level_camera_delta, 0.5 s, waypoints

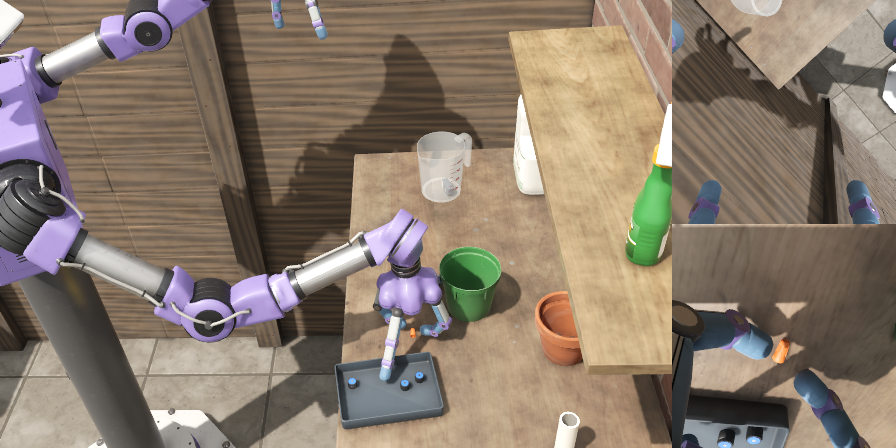R 50 1252 1056, 5 100 -3, 89 -6 -46, 32, tips 0 -26 163, 143 0 160, 0 26 163, -143 0 160. L -96 747 1571, 26 97 1, -5 2 -100, 195, tips 0 110 179, 110 0 179, 0 -110 179, -110 0 179. Camera 1268, -6 66 75, 100 9 0

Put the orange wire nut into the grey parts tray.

R500515500500500499501t500500500i504500496m500500500r497500497 L500500500
